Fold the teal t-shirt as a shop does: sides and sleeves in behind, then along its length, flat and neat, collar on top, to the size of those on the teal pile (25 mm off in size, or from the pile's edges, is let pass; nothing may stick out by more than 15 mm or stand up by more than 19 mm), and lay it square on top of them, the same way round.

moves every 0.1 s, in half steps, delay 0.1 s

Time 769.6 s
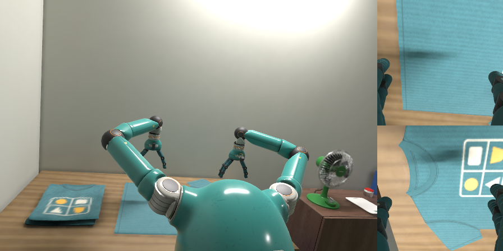C511 R576619564500600500402500480126t500425646i512574647m488574647e645575538 L463619559500600501598500521126t500575645i512426647m488426647e430574493

hold
B500502500
B500508500
B500515500
B500522500
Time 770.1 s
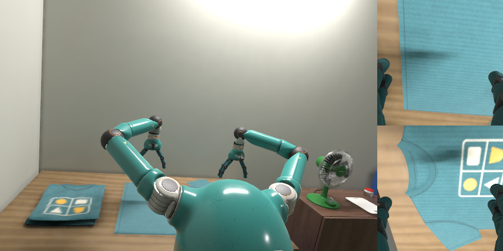C511 R574619564500600500402500480126t500425646i512574647m488574647e642575537 L460619558499600501598500521126t500575645i512426647m488426647e427574492

B500527500
B500530500
B500532500
B500532500
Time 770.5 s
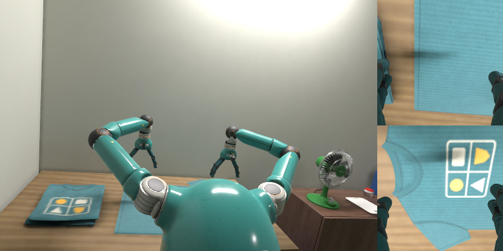C511 R561619561500600500402500480126t500425646i512574647m488574647e630575534 L447619555500600501598500521126t500575645i512426647m488426647e414574489

B500530500
B500527500
B500521500
B500514500
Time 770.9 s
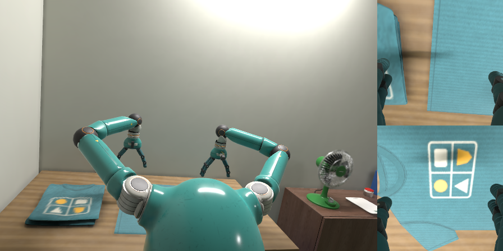C511 R549619558500600500402500480126t500425646i512574647m488574647e618575532 L435619553500600501598500521126t500575645i512426647m488426647e403574487

B500507500
hold
hold
hold
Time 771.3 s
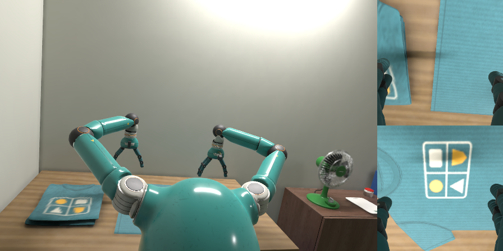C511 R547619558500600500402500480126t500425646i512574647m488574647e616575531 L434619553500600501598500521126t500575645i512426647m488426647e401574486

hold
hold
hold
hold
R506502506500494500500t500505500i500495500m500495500 L498500503500508500500t500495500i500505500m500505500
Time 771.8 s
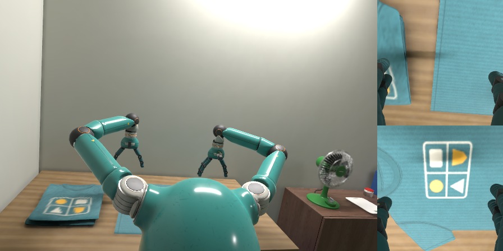C511 R547619558500600500402500480126t500425646i512574647m488574647e616575531 L434619553500600501598500521126t500575645i512426647m488426647e401574486

R511504513500486500500t500512500i500488500m500488500 L497502505500514500500t500488500i500512500m500512500
R513506517500482500500 L498502508500518500500t500488500i500512500m500512500
R515506518500480500500t500510499i500489499m500489499 L497500510500522500500t500490500i500511500m500511500
R517506519500478500500t500507499i500489499m500489499 L496500511500524500500t500493500i500511500m500511500
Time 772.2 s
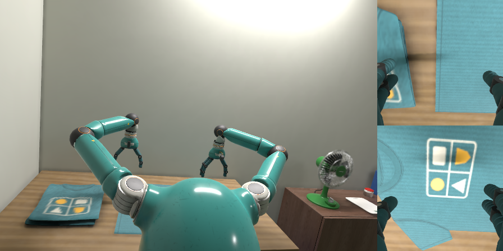C511 R549620560500600500404500472111t500435646i512563647m488563647e617576531 L433620554500600501599500512112t500565646i512436647m488436647e401574487

R519508523500476500500t500506500i500489500m500489500 L496502511500524500500t500494500i500511500m500511500
R521508524500474500500t500506500i500488500m500488500 L496502511500526500500t500494500i500511500m500511500
R521508524500474500500t500506500i500487500m500487500 L495502513500530500500t500494500i500511500m500511500
R520508526500472500500t500507500i500488500m500488500 L495502513500530500500t500493500i500511500m500511500
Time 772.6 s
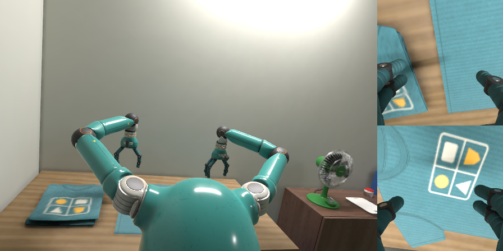C511 R553622565500600500411500455091t500443646i512551647m488551647e619578531 L432620556500600501600500493092t500557646i512448647m488448647e402575489

R522510527500470500500t500508500i500488500m500488500 L495502513500532500500t500492500i500511500m500511500
R525510529500470500500t500509500i500490500m500490500 L495502516500532500500t500492500i500512500m500512500
R525508529500470500500t500509500i500495500m500495500 L495502516500532500500t500491500i500505500m500505500
R524510530500468500500t500509500i500496500m500496500e506504497 L494504515500534500500t500491500i500505500m500505500
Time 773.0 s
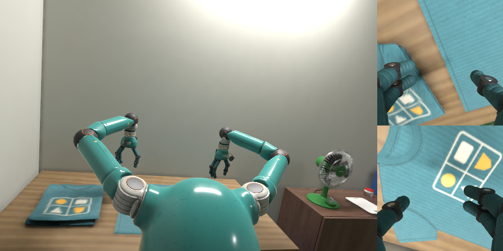C511 R559624572500600499425499434066t500453645i512536647m488536647e621581531 L431620560500600500594500466068t500548646i512463647m488463647e404577492

R524510530503468499500t500510500 L494504515500536500500t500491500i500503500m500503500
R524510530503468499500t500502500 L494502515500536500500t500491500e508498507
R524510530500466500500t500508499i500491499m500491499 L496502514500534500500t500495499i500506499m500506499
R526510531500466500500t500502500i500499500m500499500 L495502516501534498500i500501500m500501500
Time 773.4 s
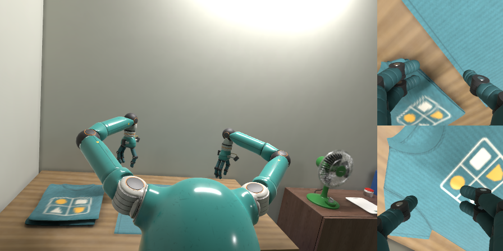C511 R564626578500600500441500419055t500461646i512534647m488534647e621582531 L430621562500600500583500445056t500538646i512466647m488466647e405577494

R524510530500468500500t500509499i500494499m500494499 L494502515501534498500t500495499i500504499m500504499
R525510529500468500500t500502500i500503500m500503500 L494502515502534501500t500498500i500499500m500499500
R525510529500468500500 L494502515502534501500i500499500m500499500
R523508528500470500500 L495502513500534500500
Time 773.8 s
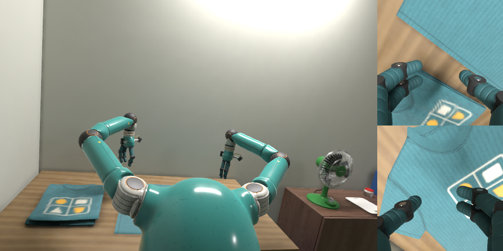C511 R570628584500600500463499407045t500467645i512529646m488529646e621584532 L429621566500600501566500425048t500534645i512469646m488469646e407578496

R522508527501470498500 L495502513500532500500
R522508527503470499500 L496502514500530500500
R522508527502472501500 L495502513500528500500
R521508524500474500500 L495502513500528500500
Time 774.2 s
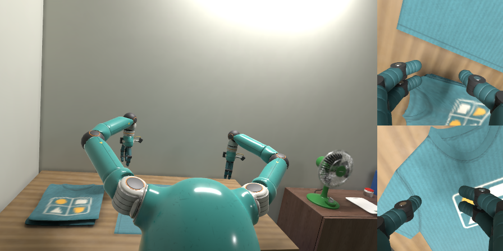C511 R575630591500600500488500401049t500466645i512532646m488532646e621587533 L428622569500600500543500410049t500534645i512468647m488468647e409580499

R519508523500476500500e492496505 L496502511500526500500
R517508522500478500500e494496503 L497502510500524500500
R515506518500480500500e495504504 L497502510500522500500
R514506515500482500500 L497502510500520500500
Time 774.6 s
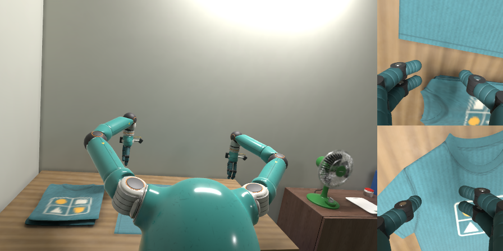C511 R579631595500600500504500400049t500466645i512532646m488532646e620586533 L427622571501600500527500404049t500534645i512468647m488468647e410581500

R512504514501484498500 L498502508500516500500
R507502509
L499498502502504501500
R500500500
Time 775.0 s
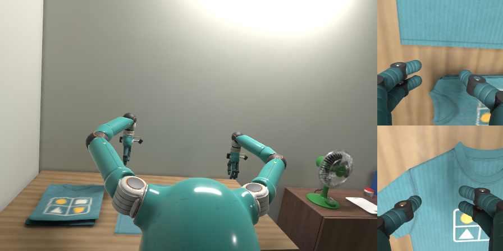C511 R582632598500600500515500401049t500466645i512532646m488532646e619587534 L426623573500600500516500401049t500534645i512468647m488468647e411581502

L500500500500500500500
R500502500
R500508500 L502512501
R501516503 L503522502
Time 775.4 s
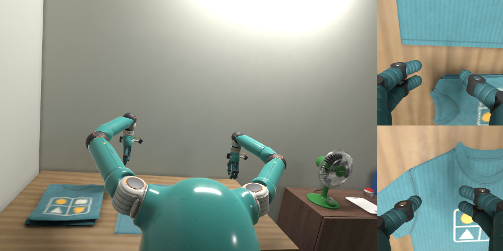C511 R582633598500600500515500401049t500466645i512532646m488532646e619587534 L426622573500600500515500401049t500534645i512468647m488468647e411581502

R501524503 L505532503
R501528503 L507536504
R502530504 L506540506
R502532504 L509542505
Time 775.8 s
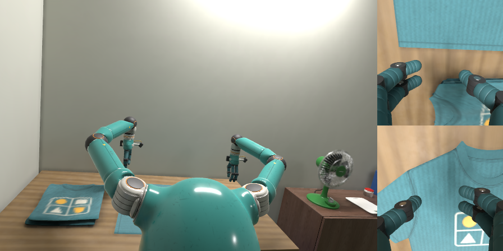C511 R582637599501600500515500401049t500466645i512532646m488532646e619589535 L427629574500600500515500401049t500534645i512468647m488468647e410584502

R501534503 L509548505
R500536504501500503500 L508548507500498500500e500516504
R502538504 L508550507e501514505
R502538504 L510550506
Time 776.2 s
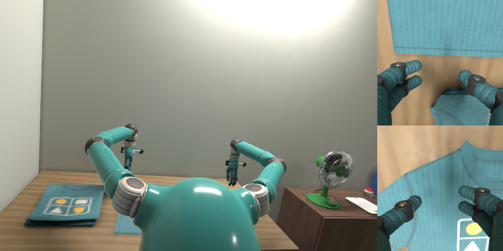C511 R582646600499600500515500401049t500466645i512532646m488532646e620594535 L429640575500600500516500401049t500534645i512468647m488468647e410588504

R502536504e498506503 L510548506
R502536504 L508548507
R502534504 L508548507
R501536503 L509546505
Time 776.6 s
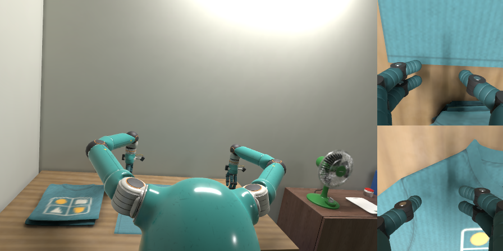C511 R583653600499600500515500401049t500466645i512532646m488532646e620595535 L431650576500600500516500401049t500534645i512468647m488468647e411592505

R500532504 L507540504
R501528503 L507538504
R502524501 L507532504
R502518501 L504526505
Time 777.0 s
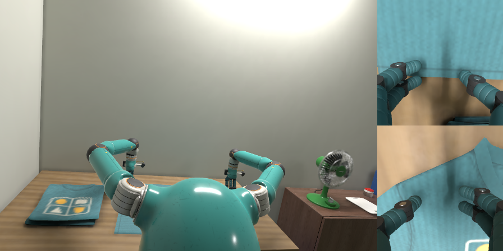C511 R583661601500600500515500401049t500466645i512532646m488532646e620599536 L433660578500600500516500401049t500534645i512468647m488468647e412597507

R501510503 L501514503
L500504500
hold
hold
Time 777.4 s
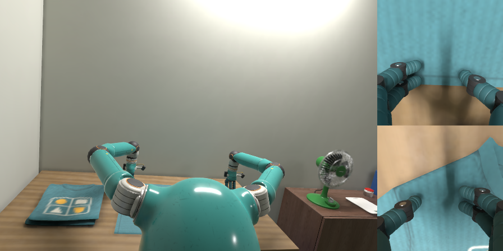C511 R583663602499600500515500401049t500466645i512532646m488532646e620599536 L433663578500600500516500401049t500534645i512468647m488468647e412598507

R500502500
R500504500 L500504500
R500506500 L500506500
R500506500 L500506500
R500506500 L500506500
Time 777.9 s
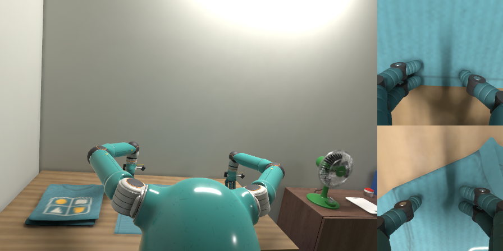C511 R583664602499600500515500401049t500466645i512532646m488532646e620600536 L433663578500600500516500401049t500534645i512468647m488468647e412598507

R500506500 L500506500
R500506500 L500508500
R500506500 L500508500
R500506500 L500506500
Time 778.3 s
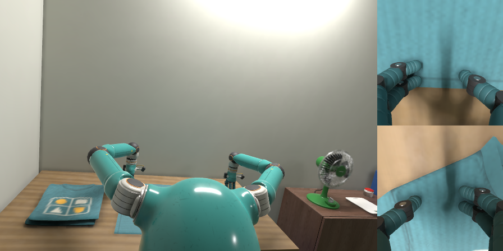C511 R583665602499600500515500401049t500466645i512532646m488532646e620600536 L433665578500600500516500401049t500534645i512468647m488468647e412599507

R500506500 L500506500
R500508500i500501501 Li500499500m500499500
Rm500501501 L500506500
Rt500500501 L500508500
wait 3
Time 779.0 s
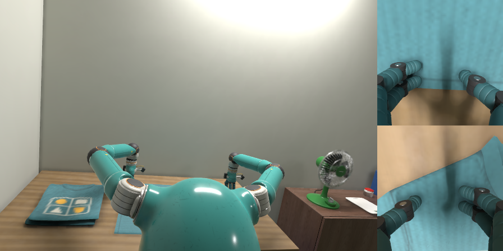C511 R583665602499600500515500401049t500466646i512532647m488532647e620600536 L433665578500600501516501401049t500534645i512468646m488468646e412599507

Rt500499500i500502501m500502501 Li500498501m500498501
Rt500504500i500496500m500496500 Lt500496500i500503501m500503501
R499508497t500505500i500495500m500495500 L501506498t500495500i500504500m500504500
R501508494t500506500m500495500 L501506494i500505500m500505500
R501508494t500506500i500495500m500495500 L501508494t500495500i500505500m500505500
R501508494t500506500i500495500m500495500 L501506494t500495500i500505500m500505500
R503508495t500506500i500495500m500495500 L501506491t500495500i500505500
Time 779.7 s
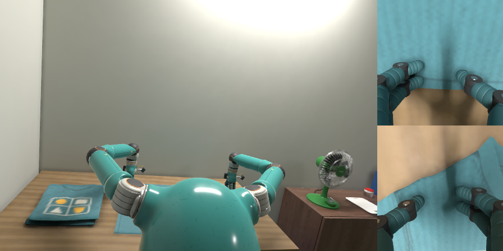C511 R583665600499600500515500401038t500472646i512527646m488527646e621600535 L434665577500600501516501401040t500529645i512472646m488472646e411599506

R503508495t500506499i500496500m500495500 L500508493t500495500i500505500m500504500
R501506494t500506499i500496500m500495500 L500508493t500495500i500505500m500504500
R501506494t500506499i500496500m500496500 L500506493t500495500i500505500m500504500
R501508494t500505500i500496500m500496500 L500506493t500495500i500505500m500504500
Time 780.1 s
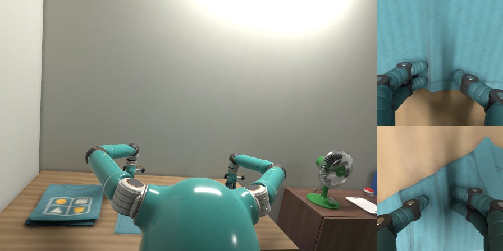C511 R583665599499600500515500401028t500478645i512523646m488523646e622600535 L434665576500600501516501401032t500524645i512476646m488475646e410599505

Rt500504500i500496500m500496500 L501508494t500495500i500504500m500504500
R503506495t500504501i500497501m500496501 L501508494t500495500i500504500m500504500
R501508494t500504501i500497501 L500506493t500496500i500504500
R501508494t500505500i500497501m500496501 L500506493t500496500i500504500m500504500
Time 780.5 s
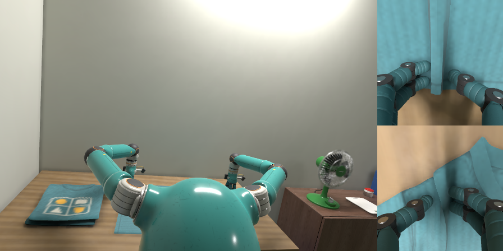C511 R583665598499600500515500401017t500483646i512518646m488517646e623600534 L434665575500600501516501401021t500518645i512480646m488480646e409599504

R503508495t500506500i500496501m500496501 L501508494t500496500i500504500
R501508494t500506499i500496500m500495500 L501508494t500496500i500504500m500503500
R501508494t500506499i500496500m500495500 L500506493t500496501i500504501m500503501
R501508494t500506499i500496500m500495500 L500506493t500496501i500504501m500503501
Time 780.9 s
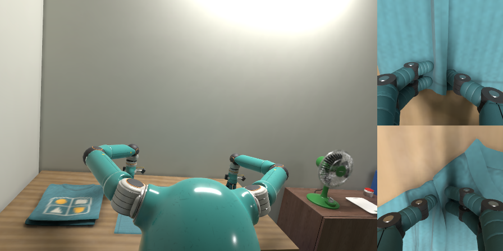C511 R584665597499600500515500401008t500488646i512513646m488513647e624600533 L434665573500600501516501401014t500514645i512484646m488483646e408598504

R503508495t500505500i500496501 L501508494t500496500i500504500m500504500
R502508497t500503500i500496501m500496500 L500508496t500495500i500506500m500505500
Rt500500499i500496500m500495500 Lt500495500i500506500m500505500
Ri500494500m500495500 Lt500495500m500505500
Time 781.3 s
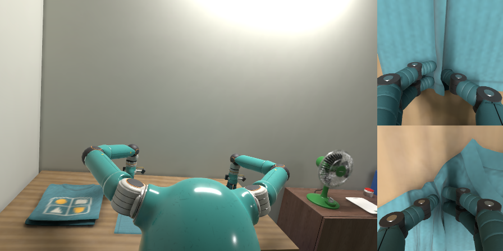C511 R584665596499600501515501401003t500490647i512510647m488510647e625599533 L434665572500600501516501401006t500509645i512488647m488486646e407598503

Rt500501499m500494500 Lt500495500i500506500m500505500
R502508501i500494500m500497500 Lt500499500i500507500m500506500
Rt500507497i500496498m500496498 Li500504499
Rt500516493i500490495m500489495 Li500502499m500507499
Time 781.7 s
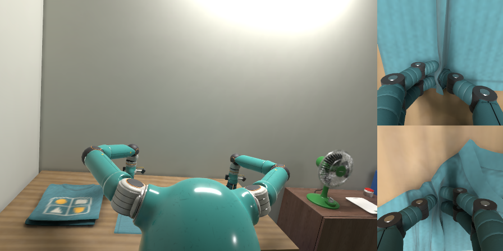C511 R584665595499600500515500401003t500487647i512506648m488507648e625599533 L434665572500600501516501401000t500507647i512491648m488489648e407598503

Rt500524488i500484491m500483491 Lm500508499
Rt500525487i500482491m500482491 Lm500505499
Lt500489495i500509496m500508496
Lt500481490i500516493m500514493
Lt500475486i500520490m500518490
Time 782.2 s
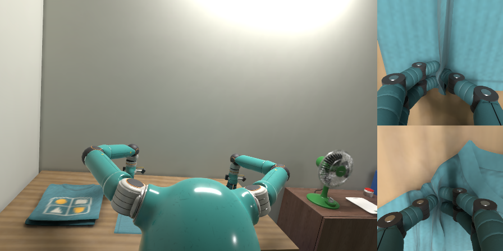C511 R584665595499600500515500401001t500488646i512506646m488507647e625599533 L434665572500600501516501401000t500507646i512492647m488492647e408598503

R501506503501498498500 L498508499497500501500
R501504503 L498506499496500500500t500477487
R502500501 L497502498
R502494497498500499500 L498496496
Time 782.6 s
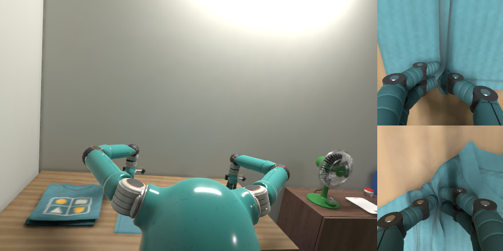C511 R584665596500600501516501401001t500488646i512506646m488507647e625599533 L434665572500600499516499401000t500506646i512493647m488493647e408598504

R502486492 L499488490498500499500
R504478489497500498500 L501478487497502498500
R505474484494500499500 L500472484494500499500
R505472480491500499500 L501472479491500499500
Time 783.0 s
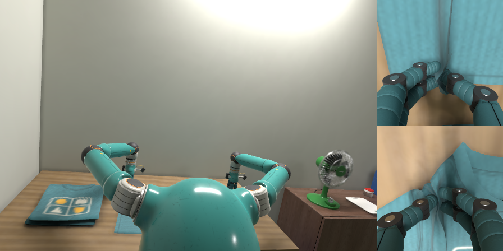C511 R585661593501600498516498401001t500488646i512506646m488507647e626598532 L434661569501600496515496401000t500506646i512493647m488493646e407596502

R506470478489500498500 L503472476491500499500
R505470475490500497500 L503470476491500499500
R505472475492500498500 L503470476489500498500
R505476480491500499500 L503476479489500498500
